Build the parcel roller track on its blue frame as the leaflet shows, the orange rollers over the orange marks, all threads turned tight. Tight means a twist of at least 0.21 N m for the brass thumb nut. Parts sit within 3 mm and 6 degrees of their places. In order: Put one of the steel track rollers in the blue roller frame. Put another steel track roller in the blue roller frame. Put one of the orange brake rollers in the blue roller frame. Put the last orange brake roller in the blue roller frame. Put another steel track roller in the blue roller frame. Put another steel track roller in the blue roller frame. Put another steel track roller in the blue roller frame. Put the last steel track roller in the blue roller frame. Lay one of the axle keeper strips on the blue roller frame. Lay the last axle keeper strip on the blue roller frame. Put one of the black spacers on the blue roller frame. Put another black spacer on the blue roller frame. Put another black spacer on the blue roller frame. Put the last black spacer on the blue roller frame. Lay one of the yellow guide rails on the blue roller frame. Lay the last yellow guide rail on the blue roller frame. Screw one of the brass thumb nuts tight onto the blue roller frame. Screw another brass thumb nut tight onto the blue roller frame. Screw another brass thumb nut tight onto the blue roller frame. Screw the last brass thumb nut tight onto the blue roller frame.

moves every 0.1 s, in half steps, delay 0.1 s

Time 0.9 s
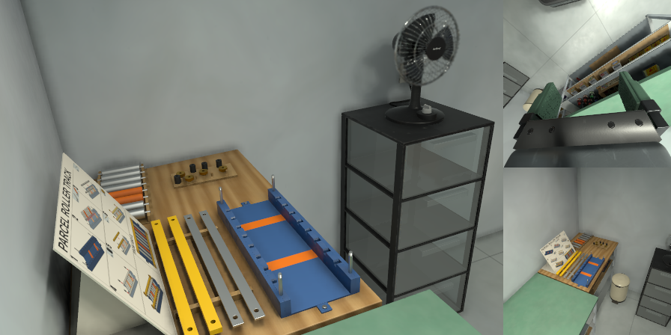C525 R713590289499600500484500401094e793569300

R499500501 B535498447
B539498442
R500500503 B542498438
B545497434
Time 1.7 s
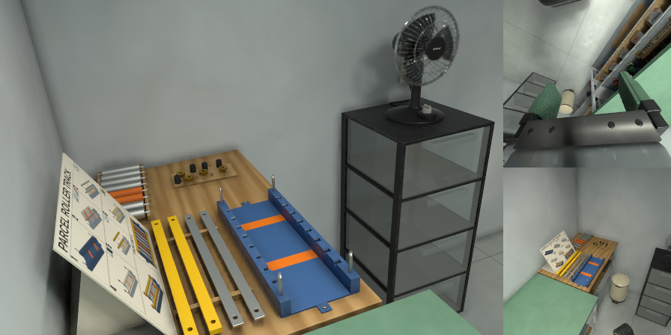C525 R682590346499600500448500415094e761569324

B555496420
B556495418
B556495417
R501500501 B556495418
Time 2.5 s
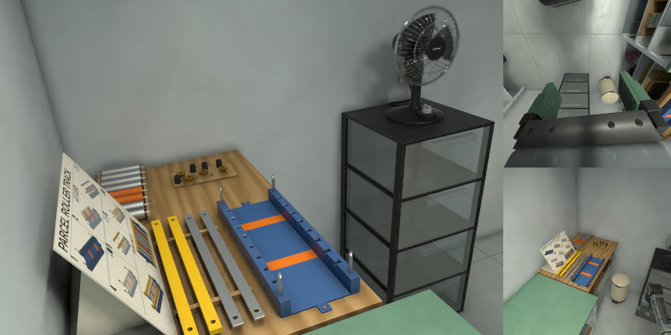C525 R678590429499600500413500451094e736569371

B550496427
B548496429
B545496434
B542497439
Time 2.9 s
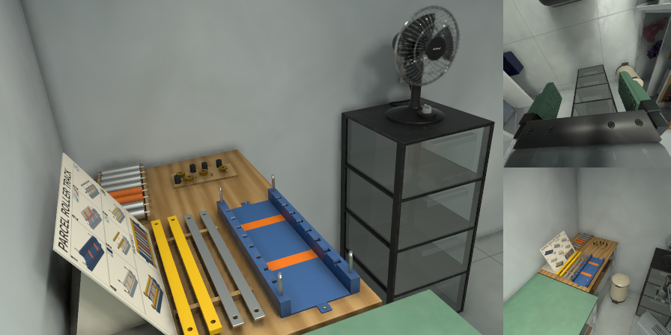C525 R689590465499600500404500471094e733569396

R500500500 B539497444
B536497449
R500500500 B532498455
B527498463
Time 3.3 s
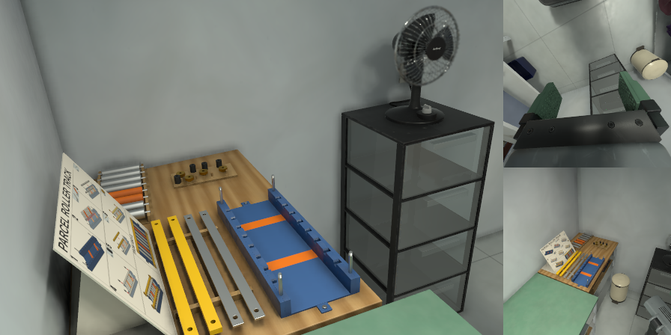C525 R704590490499600501401500489094e735569415

B523498469
B518499475
R499500499 B514499483
B510499488
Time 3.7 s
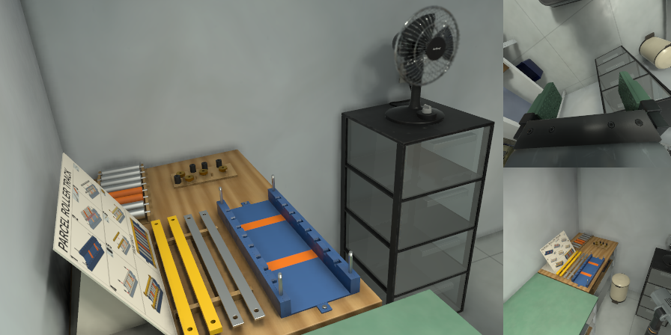C525 R713590503499600501400499498094e738569427

B505499493
hold
R499498499
hold
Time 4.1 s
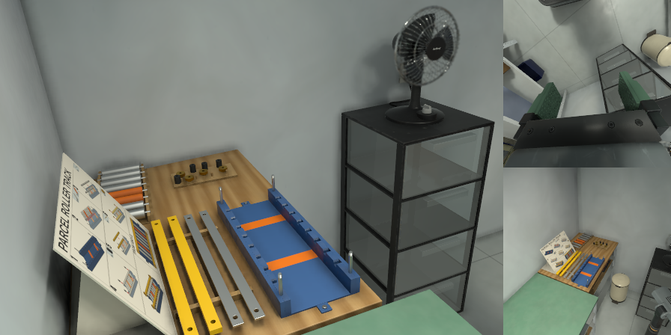C525 R714590505500600501400500499094e738569430

hold
hold
hold
hold
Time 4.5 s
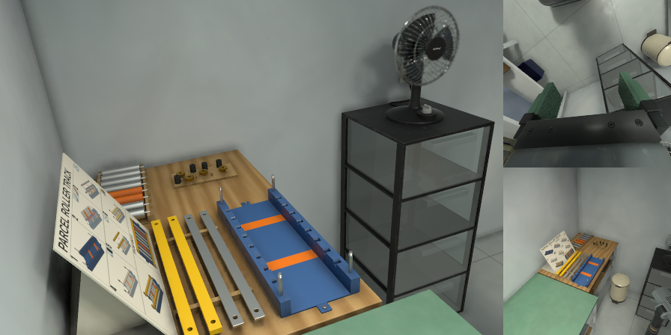C525 R715590505500600501400500500094e738569430

hold
hold
B503500505
B512500519
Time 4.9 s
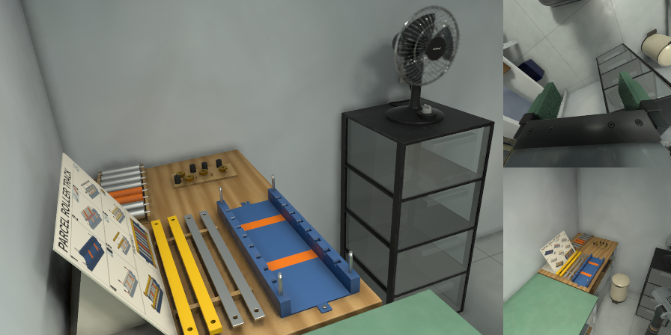C525 R715590506500600501400500500094e738569430

B523501540
R497502503 B532502560
B534503568
B531503562
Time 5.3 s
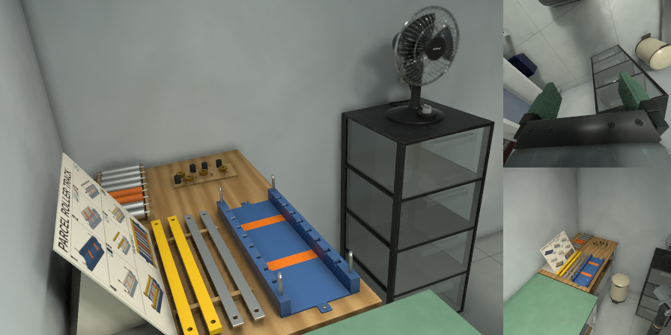C525 R703590513499600501401499490094e735569438

B524502547
B513502526
B506501513
R504498499 B509501511
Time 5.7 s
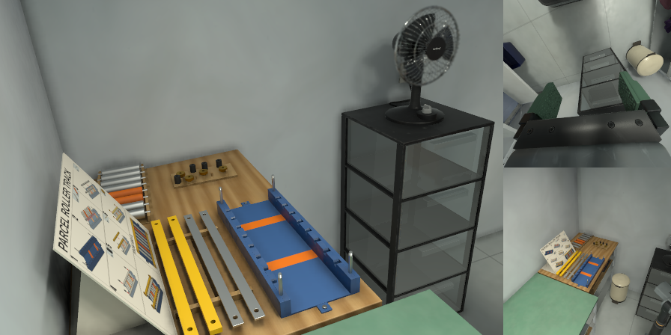C525 R690590516500600500402500478094e730569447

R503500503 B518502520
B527502533
R497500500 B534503543
B541503550
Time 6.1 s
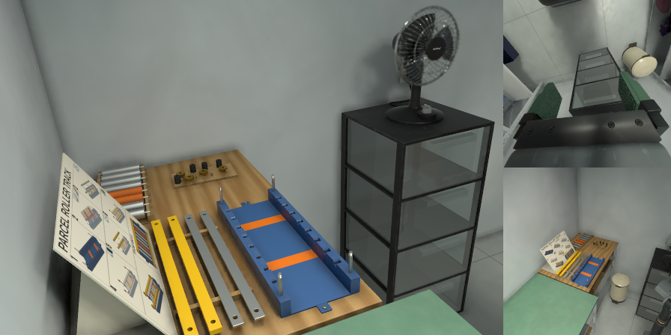C525 R681590520499600501404500471094e726569453

B548504558
B553504564
R499500499 B557505569
B560505572
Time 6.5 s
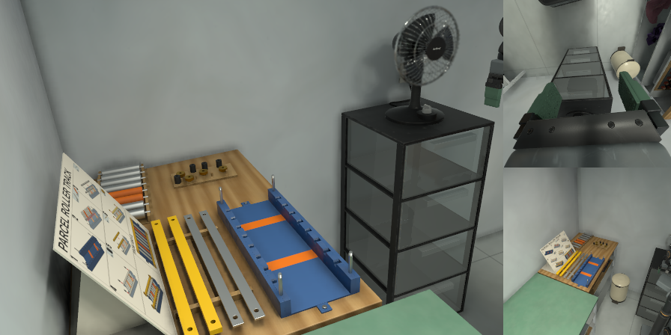C525 R656590528499600500411500454094e714569469

B564506575
B565506576
B566506576
B565505575
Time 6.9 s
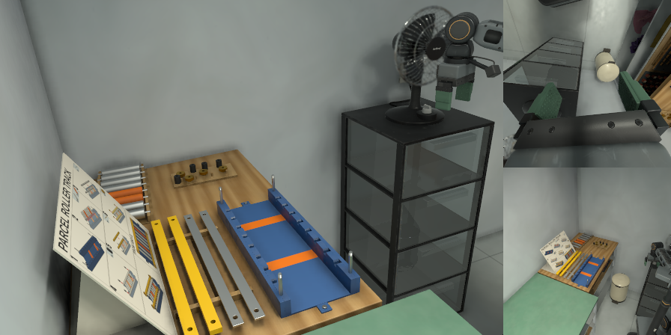C525 R622590530499600500425500434094e693569486

B563505574
B560505572
B557505567
B552504561
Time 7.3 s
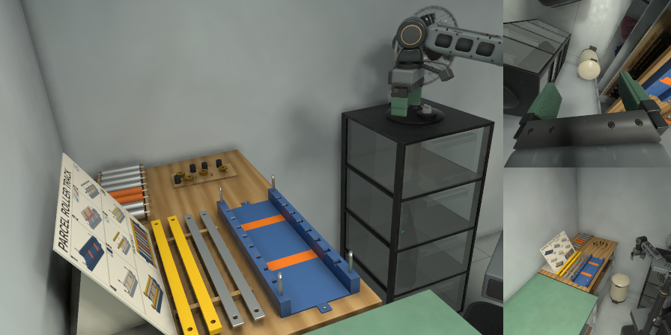C525 R590590525499600500442500419094e669569499

B546504554
B540503546
R500500500 B534502536
B526502526
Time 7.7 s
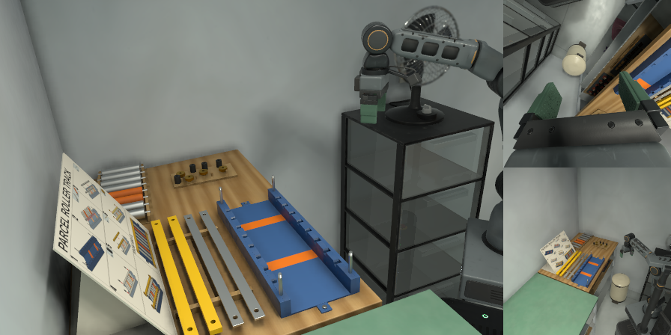C525 R568590517499600500456500410094e649569505

R501500501 B518501518
B509501508
hold
hold
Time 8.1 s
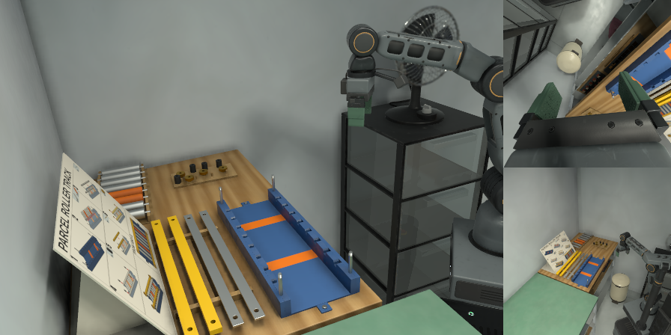C525 R561590515499600500461500408094e640569507

hold
hold
B502500503
B510500514
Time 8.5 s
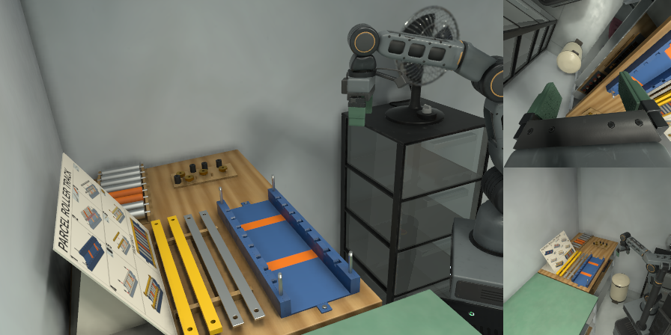C525 R561590515499600500461500408094e641569507

B522501531
B533501545
R499500499 B540501550
R499500499 B544502557
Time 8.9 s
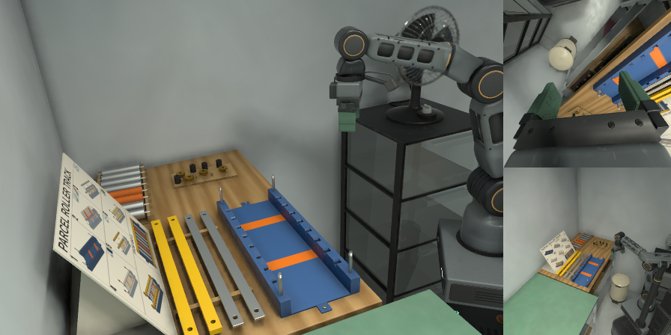C525 R550590505499600500472500404094e632569506

B546502563
B543502559
B536501550
B527500538
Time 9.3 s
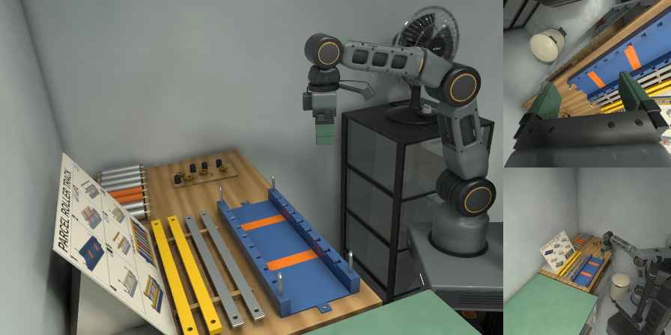C525 R532590488499600500490500400094e612569504

B516500521
B507500510
R503498503 B510500514
B523500530
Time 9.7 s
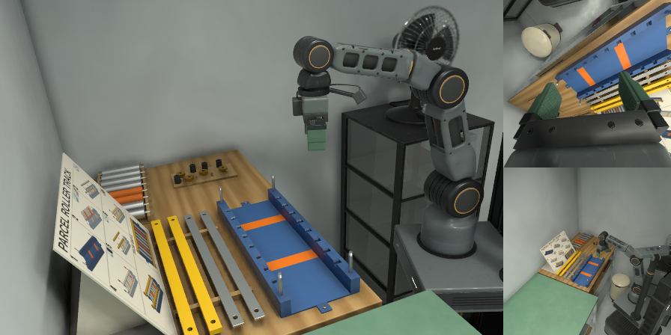C525 R528590482499600500496500400094e604569502

B538501546
R497502497 B549502556
B557503564
B560503567
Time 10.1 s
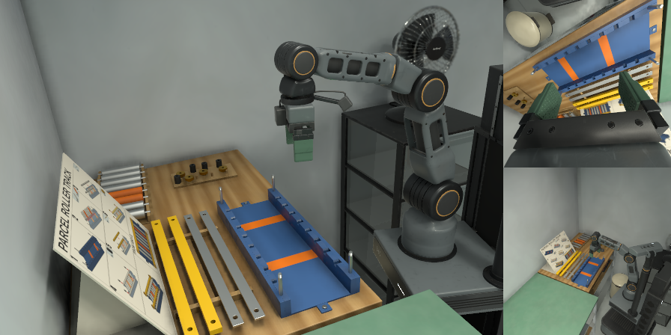C525 R515590465499600499511499401094e590569498

B558503565
B553503560
B545502551
B533501538
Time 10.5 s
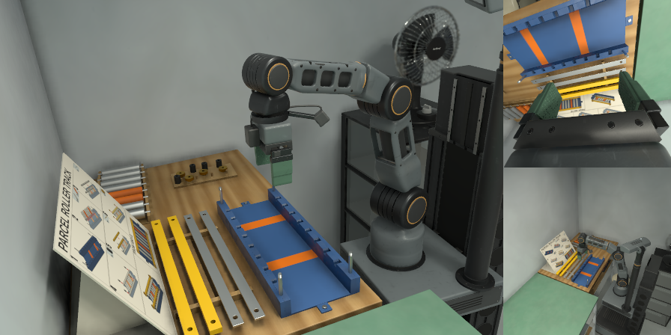C525 R500590440499600499530500405094e568569487

B519500522
R503498503
R500500503
hold
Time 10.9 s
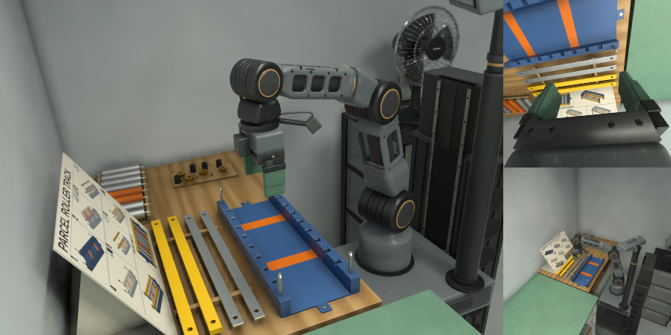C525 R497590433500600499535500406094e560569482

hold
hold
B500500500
R500494500
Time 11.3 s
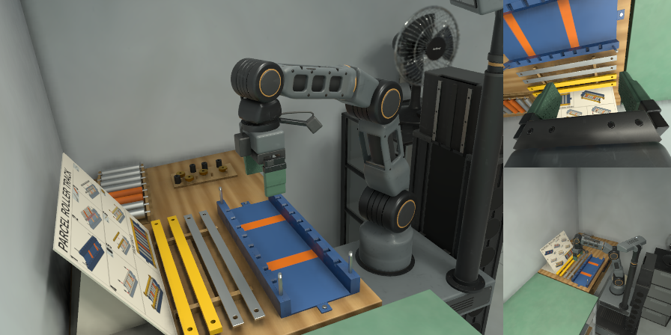C525 R497590433499600499535500406094e560569482

R500482500e500482500
R500466500e500464500
R500456500e500456500
R500448500e497458497
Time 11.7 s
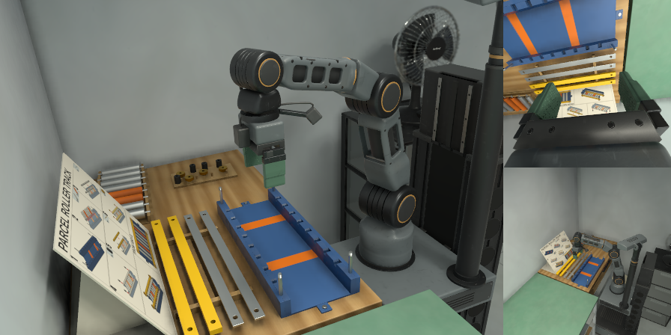C525 R497585433499600499535500406094e560565482

R500452500e497458497
R500456500e499458499
R500460500e500458500
R500460500e501458501
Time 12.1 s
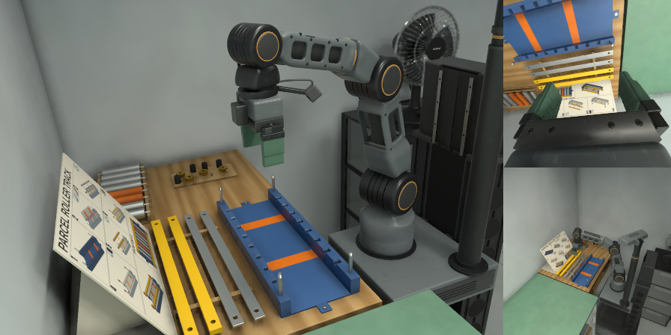C525 R497574433499600499535500406094e559556482

R500458500e500458500
R500458500e500458500
R500460500e500458500
R500466500e501458501
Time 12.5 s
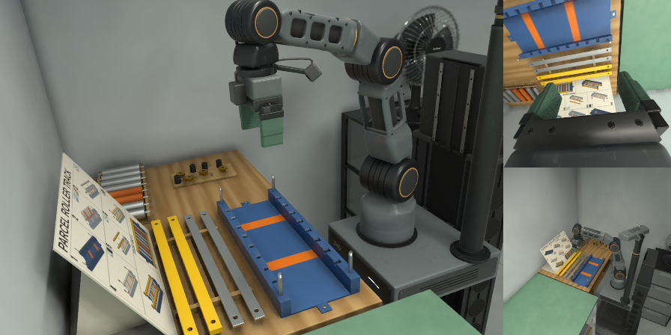C525 R497565433499600499535500406094e559547482

R500476500e504462504
hold
hold
hold
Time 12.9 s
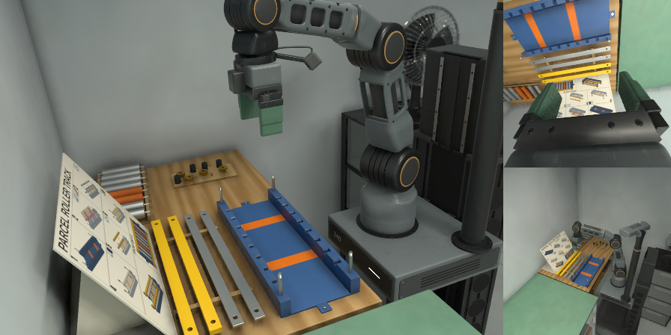C525 R497561433499600499535500406094e560539482

hold
hold
R471498522500500503460
R442500544501500507460
R419500563503502509460
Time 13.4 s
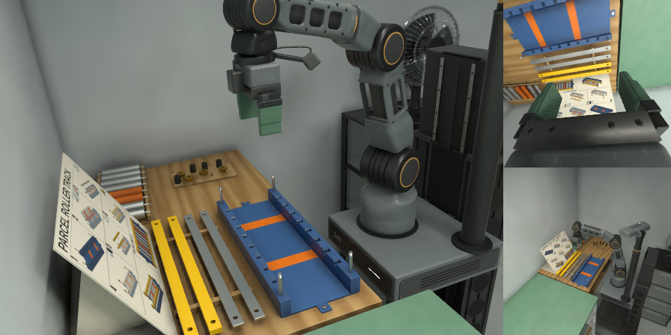C525 R495561435499600499535500406094e559540482

R407500571503502509460
R399500576503502511460
R397500578503502511461
R399500576503500511500
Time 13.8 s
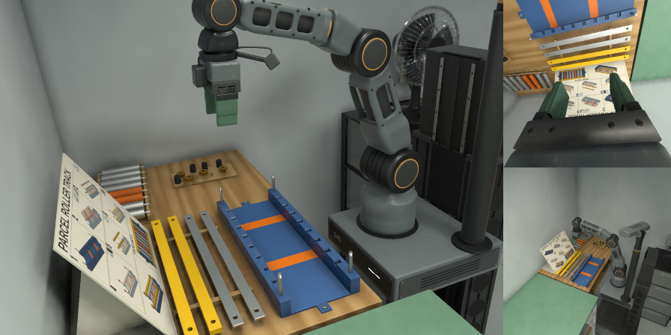C525 R475561450492600501533503406064e550542482

R397502578503500511500
R397502578503502511500
R400502578504502513500
R410514585504502513500
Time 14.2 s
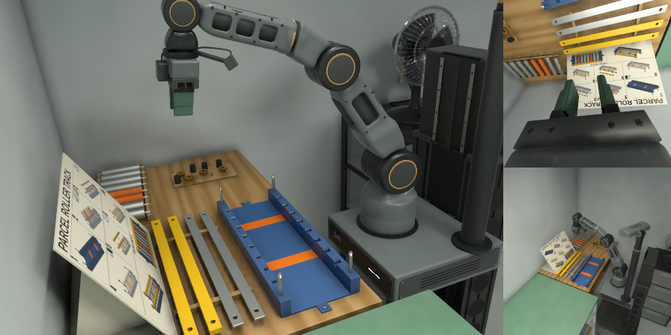C525 R453561466484599502532507406034e534550484

R422526593504502513500
R425542590504502513500
R424560577503502511500
R423576564501500510500
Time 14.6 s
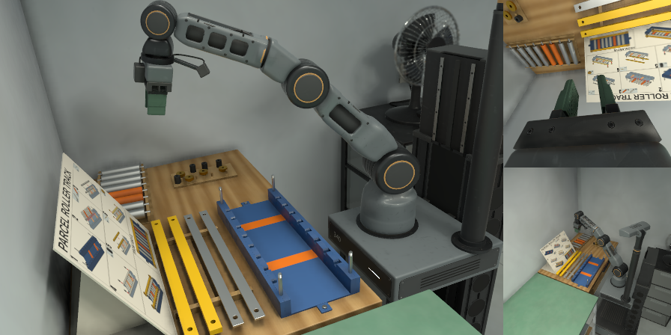C525 R435566485475597505530513405034e521559489

R426586553501500510500
R431594540503502509500
R435602534503502506500
R440608527501500504500
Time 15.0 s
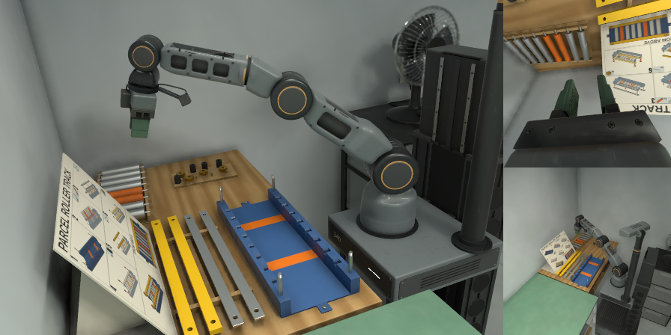C525 R419584497469595506528516405034e514567494

R444610522501500504500
R450612517
R457616513500500503500
R470620509
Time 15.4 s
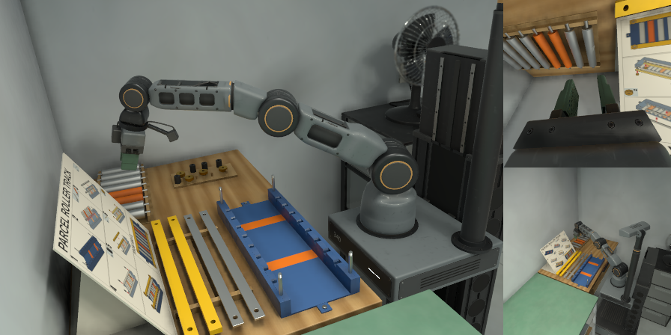C525 R407608503467594507528517405034e506578496

R486616505500500503500
R494598503
R499574501
R500542500
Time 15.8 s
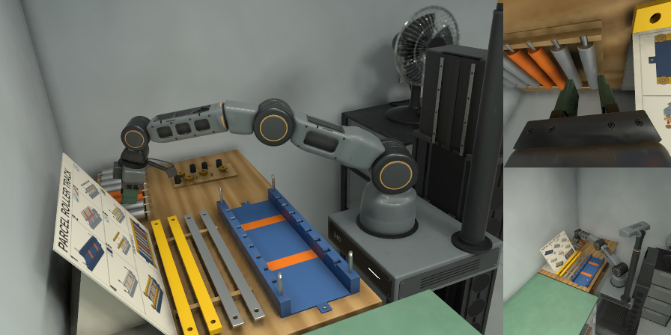C525 R403632504466594507527517405034e504583497

hold
hold
hold
R487514495
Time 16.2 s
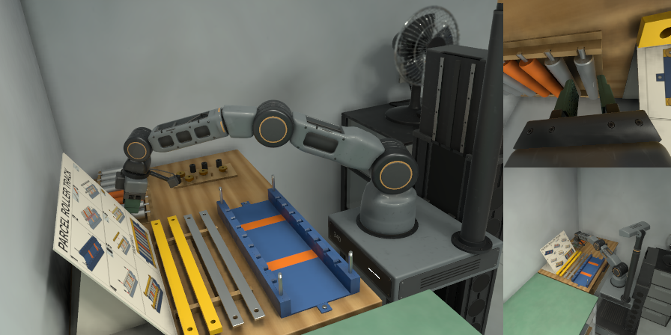C525 R403638504466594507527518405034e504583497

R475528494
R475538496
R484534501
R493520501
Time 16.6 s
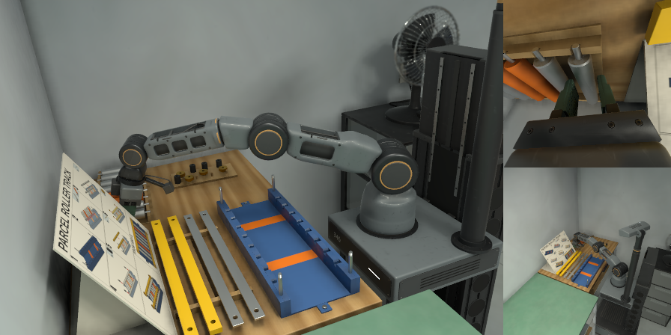C525 R399643503466594507527517405034e500593497

hold
hold
hold
R499500501499500501466
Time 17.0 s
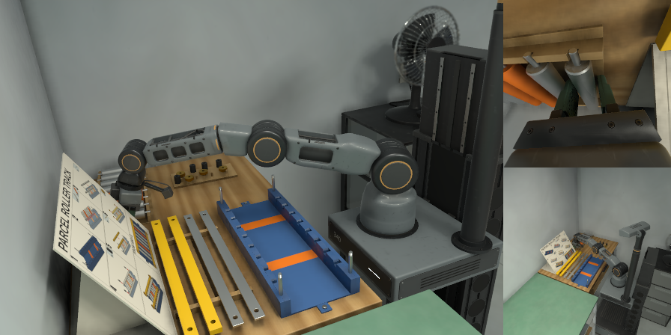C525 R398645504466594507527517405034e499596497

hold
hold
hold
hold
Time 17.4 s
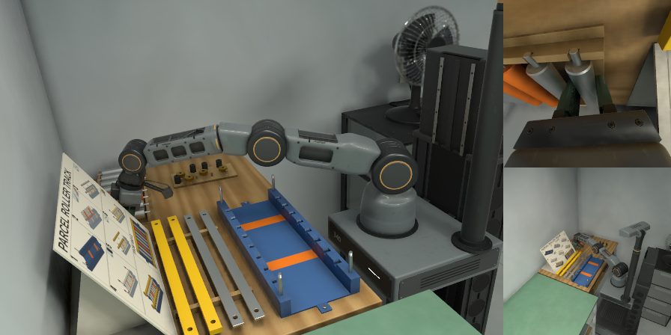C525 R397645504465593507527517405028e499596497

hold
R500496500
R500474500
R501448499
R510418499
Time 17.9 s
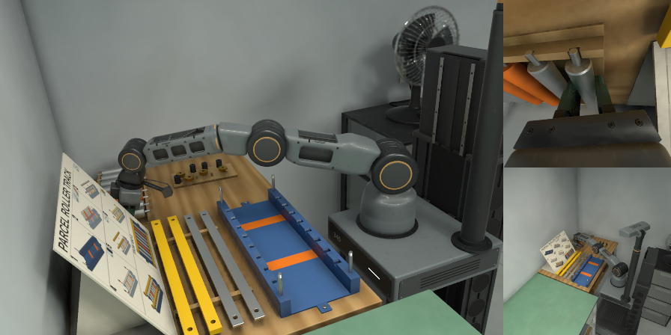C525 R397643504465594507527517405027e499596497

R521398499
R530382497
R534380495
R537380487
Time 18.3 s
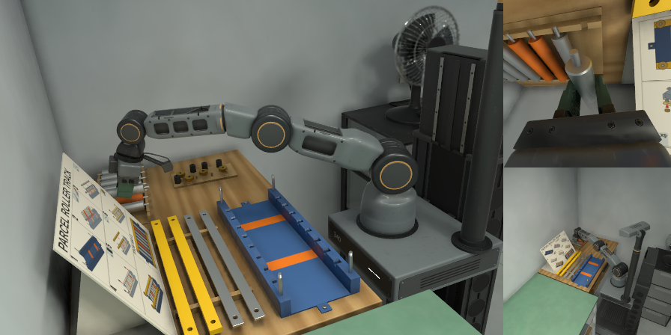C525 R402622503465593507527517405027e503585497

R540386479
R542406460499500499500
R544434445497498497500
R554466444496498498500
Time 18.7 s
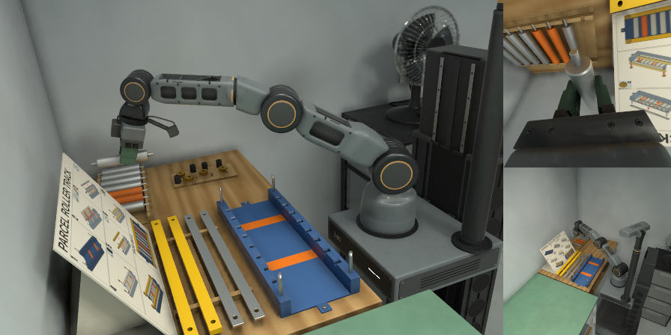C525 R410598498465594506527517405027e510572495

R566488451496498498500
R586496449496498498500
R601500438496498498500
R609500432496498496500
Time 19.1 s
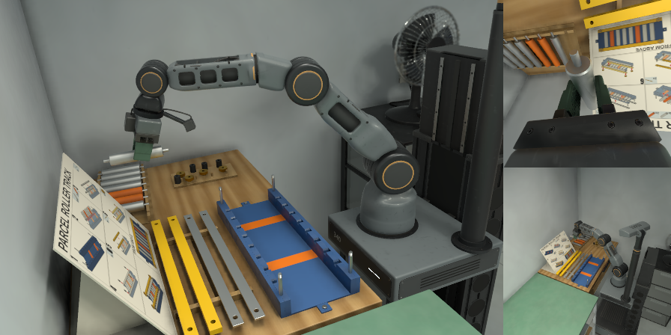C525 R425594487466594503529514405027e526555491

R609500432496498496500
R608500434496498496500
R609500432496498496500
R609502432496498496500
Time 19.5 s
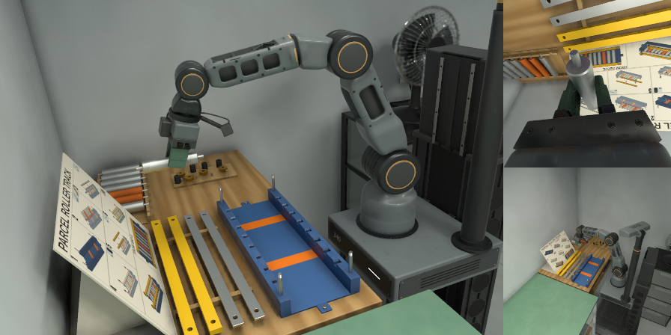C525 R449594472467594500530510405027e547543488

R608504434496498498500
R608506434496496498500
R607510432496496496500
R607520432496498496500
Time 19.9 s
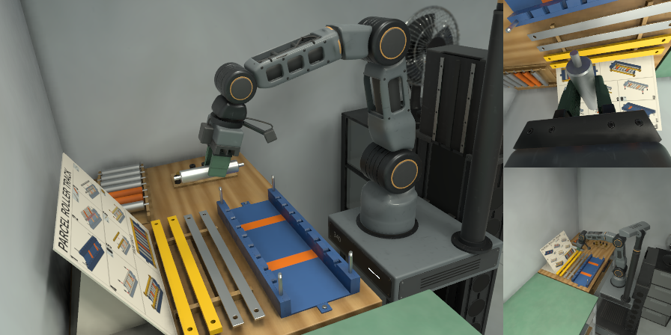C525 R473595457468595496532507406027e566538490

R605526434496498496500
R604536435494498497500
R599548436
R592562443497498497500
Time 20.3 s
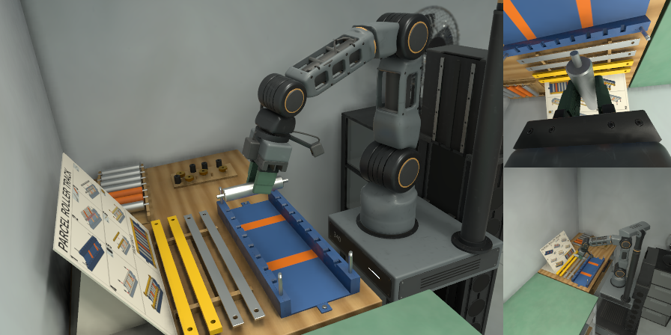C525 R496601443470595493534503406027e578537495

R584578449497498497500
R565594458497498497500
R549604467497498497500
R529596481
